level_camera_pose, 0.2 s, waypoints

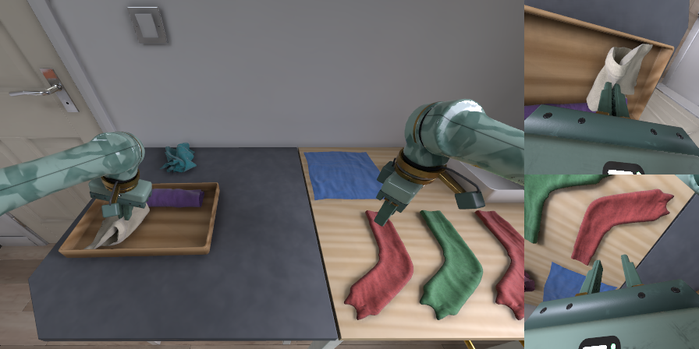R 266 367 280, 0 100 1, -76 1 -65, 35. L -351 438 334, -35 94 0, -94 -35 0, 3. Base. Head 0 42. Camera 500, 0 67 74, 100 0 0
R567592320500600501424501435035 L412610333465594500406465500003 B500500500 E500500

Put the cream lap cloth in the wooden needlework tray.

L415611334461592500408461500005
